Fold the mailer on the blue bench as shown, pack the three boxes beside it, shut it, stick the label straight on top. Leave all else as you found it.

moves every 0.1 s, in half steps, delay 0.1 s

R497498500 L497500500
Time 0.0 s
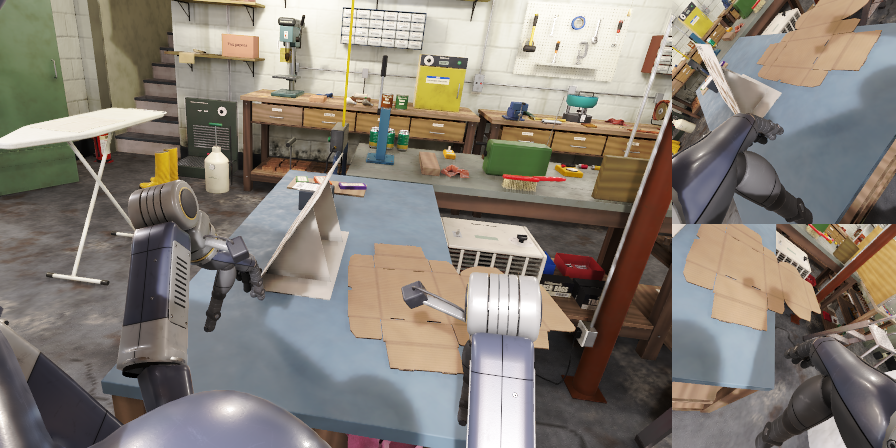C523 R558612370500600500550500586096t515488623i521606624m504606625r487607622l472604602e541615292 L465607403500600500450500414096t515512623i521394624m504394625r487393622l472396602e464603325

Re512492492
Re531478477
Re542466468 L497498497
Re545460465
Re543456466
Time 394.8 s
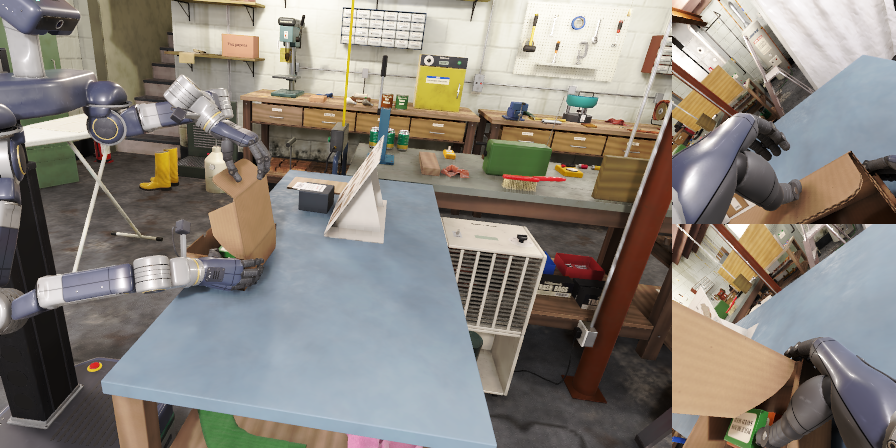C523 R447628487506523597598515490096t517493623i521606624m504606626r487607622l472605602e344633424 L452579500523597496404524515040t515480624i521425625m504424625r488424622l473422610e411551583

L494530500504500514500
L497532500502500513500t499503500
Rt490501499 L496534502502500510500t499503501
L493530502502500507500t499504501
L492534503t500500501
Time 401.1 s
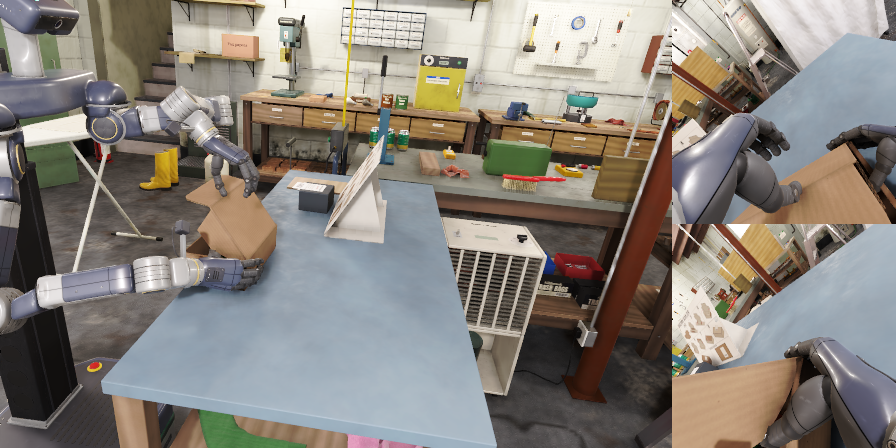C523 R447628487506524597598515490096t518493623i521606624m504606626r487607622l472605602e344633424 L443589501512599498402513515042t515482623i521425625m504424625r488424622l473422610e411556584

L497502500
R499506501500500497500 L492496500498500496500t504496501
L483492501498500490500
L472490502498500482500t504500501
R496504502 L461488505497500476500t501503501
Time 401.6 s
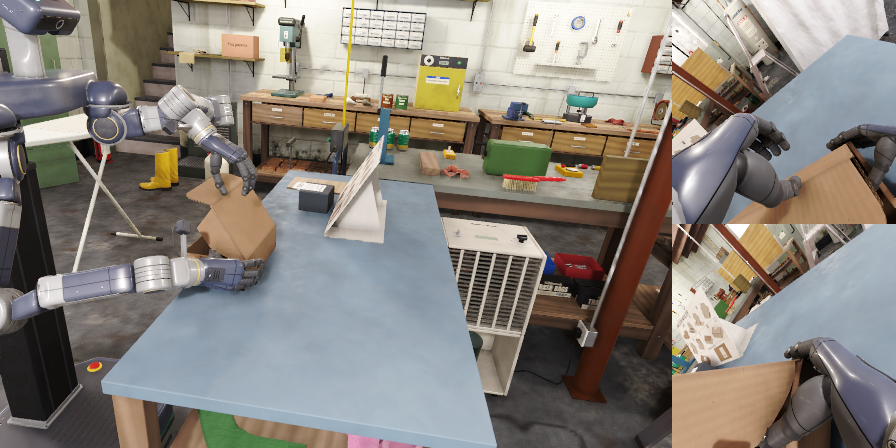C523 R447628487506524597598515490096t519491622i521606624m504606626r487607622l472605602e344633424 L442588501514599497402515515036t518476624i521425625m504424625r488424622l473422610e411556584

L456490507497500476500t499505501e496484507
L456496507496500478500t498506500
L456504507497500479500t497507500
L465514506498500485500t497508500
L476522503498500490500t497507500
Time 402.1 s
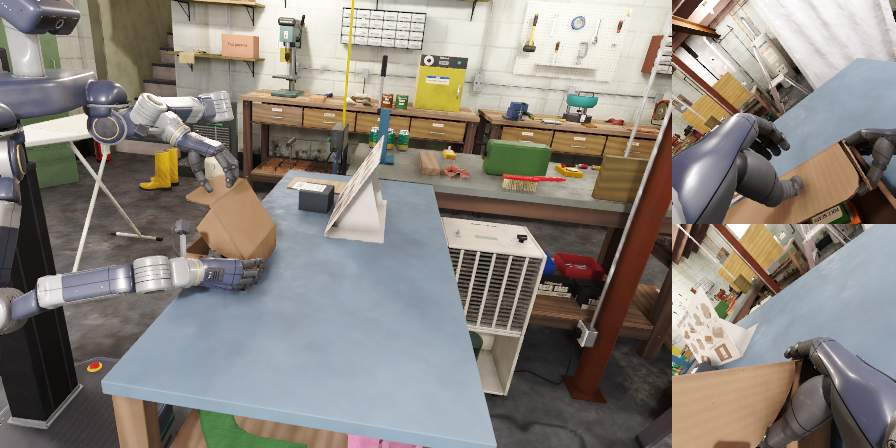C523 R447628487506524597598515490096t519491622i521606624m504606626r487607622l472605602e343633424 L432586503536593494408536515038t518478624i521425625m504424625r488424622l473422610e411553585

L487530502500500497500t498507500
L496534502503500503500t498506500e503510500
L503532500502500507500e500508503
L510526498502500510500e500512506
L515526498502500513500t499501500r500503500l500501500
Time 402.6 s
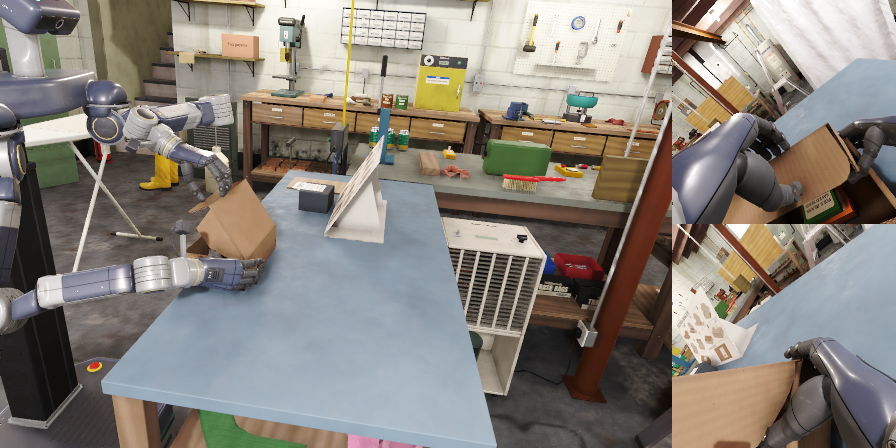C523 R447628487506524597598515490096t519491622i521606624m504606626r487607622l472605602e343633424 L429593503538592494409538514044t515484624i521425625m504425624r488424622l473422610e411555584

L520530499502500513500t500493500i500502500m500499502r500505500l500505500
L521526497502500513500t501489499i500505499m500502500r500501500
L518518498502500513500t501487499r500502500
L515516498501500511500
L514516499502500510500
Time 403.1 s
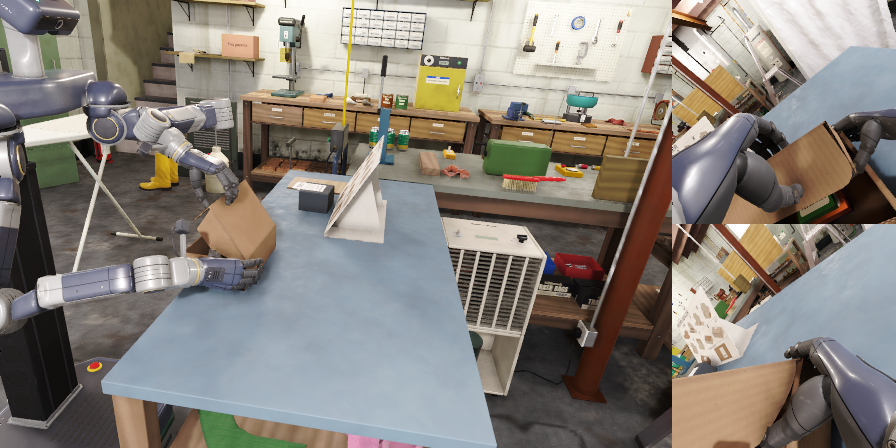C523 R447628487506524597598515490096t518492623i521606624m504606626r487607622l472605602e344633424 L433597502528596495405529515044t515485624i521426624m504425624r488426622l473427610e411558585

Lt501491499i500502501
hold
Lm500500501
Li500503500
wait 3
Lt500492499i500502500
Lt500494499
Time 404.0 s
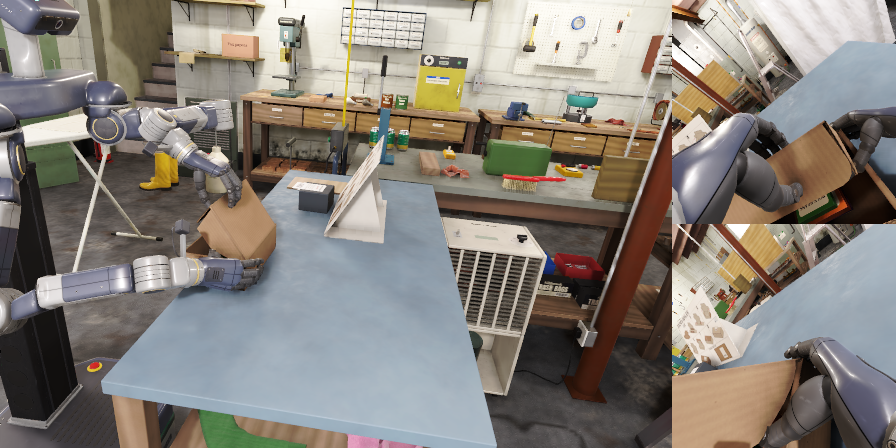C523 R447628487506524597598515490096t518492623i521606624m504606626r487607622l472605602e344633424 L434598502525597496405525515044t515485624i521426625m504425625r488426622l473427610e411559586

Li500501500
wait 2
Lt500492500i500502500
Li500503500
Lt500491500
Lt500492499i500502500
Lt500494499
Lt500496499i500501500
hold
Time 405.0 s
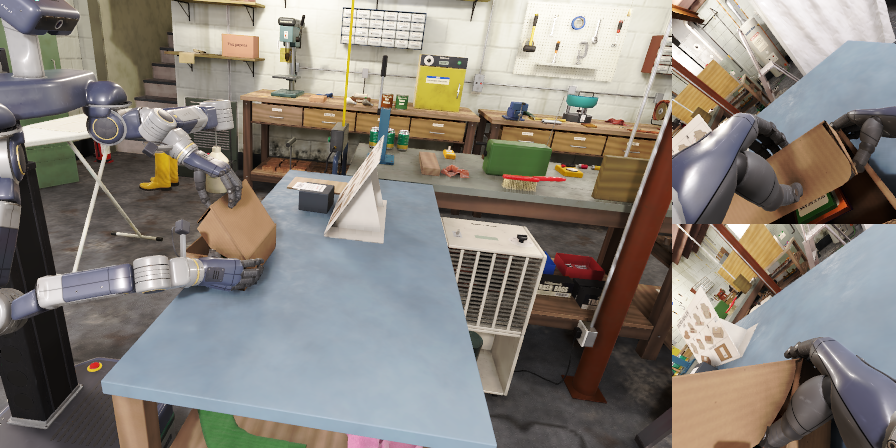C523 R447628487506524597598515490096t518492623i521606624m504606626r487607622l472605602e344633424 L434598502525597496404525515043t515484625i521426625m504425625r488426622l473427610e411559586

hold
Lt500493500i500502500
Lt500491500i500503500
Lt500491499
Lt500492499
Lt500495499i500502500
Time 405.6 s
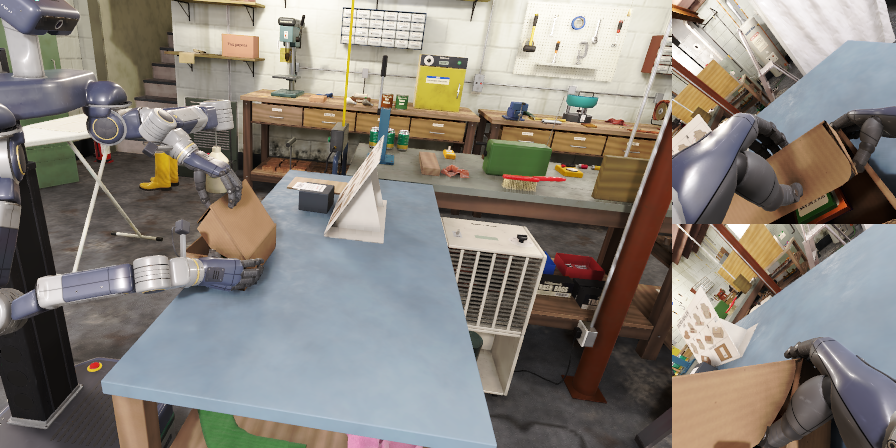C523 R447628487506524597598515490096t518492623i521606624m504606626r487607622l472605602e344633424 L434598502525597496404525515043t515484625i521426625m504425625r488426622l473427610e411559586

Lt500496500i500501500
Lt500497500
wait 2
Lt500495500
Lt500494500
L501506501t500494499
R499504501
R499500501 L504506501t500496499
R499498501 L506508500
R497498500501496499500 L506508500t500494500i500502500
R497496495503490500500 L504506501t500492499i500503499
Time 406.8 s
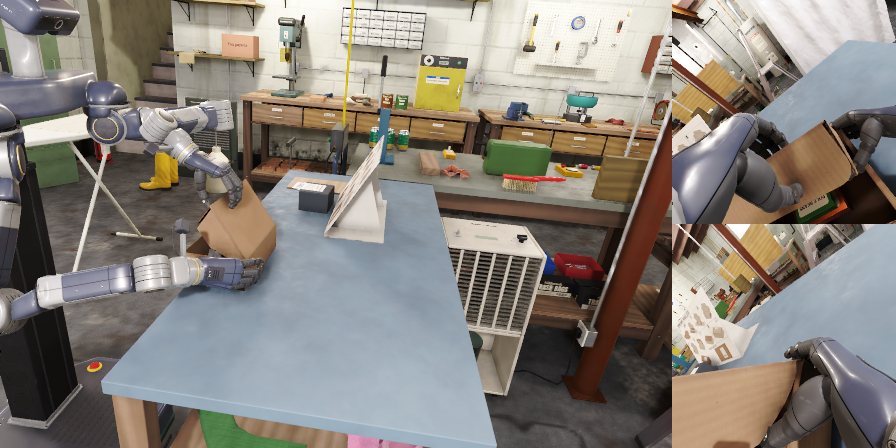C523 R447628487506524597598515490096t517492623i521606624m504606626r487607622l472605602e344633424 L435599502525597496404525515044t515485624i521425625m504425625r488427622l473427610e411559586

R497496489504484501500 L501506501
R496494483506478503500 L501508501m500501499
R496494478507474504500 Lt499495500
R496492475507474504500 L500510503t499494500i499504500
R496492480504476504500 L499512504m500502500
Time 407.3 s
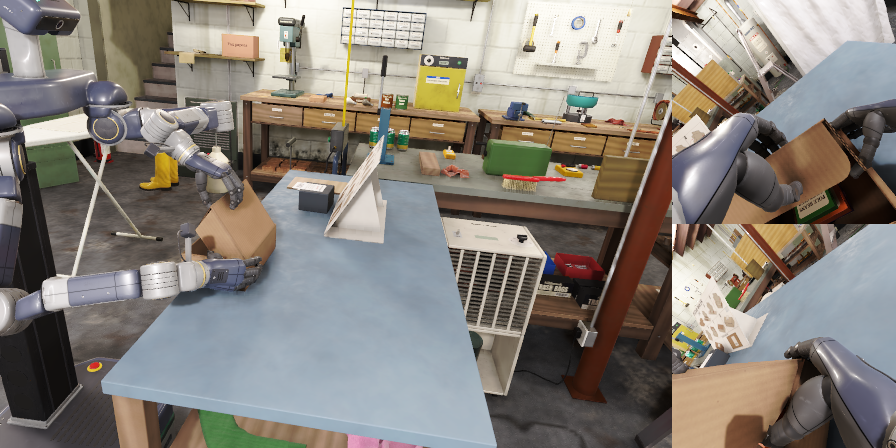C523 R446627485490520597598518506096t515494623i521606624m504606626r487607622l472605602e349630420 L435599502525597496404525516042t516483624i522425625m504425624r488426622l473427610e411559586

R498494487503482503500 L496514504500500500500t499493499
R498496490504488501500t498498499 L492518506501500499500
L489524506500500497500t498495499i500502500m500500501
Rt500498500 L489526506500498497500t498496499i500501500e501510501
Rt502497501 L488526505500498494500i500499500m500499500e503506497
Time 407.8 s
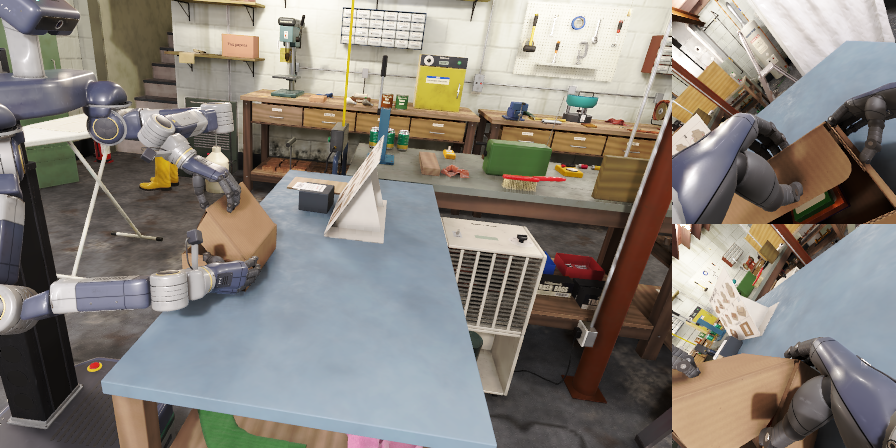C523 R444625481477516596596519520096t513493622i521606624m504607626r487607622l472605602e354626418 L433602502527596495405527516042t515484624i521427625m504426624r488427622l473427610e411561586

Rt502496501m500499500 L488526505500500494500t500496500m500499500e501508499
L489528503498500493500t501493499e501512496
Rt501498500r500499500 L489526503498500493500t501489499i500502500m500501500
L489524503500500494500m500501500
Rm500498500 L490522502500500494500i500503500
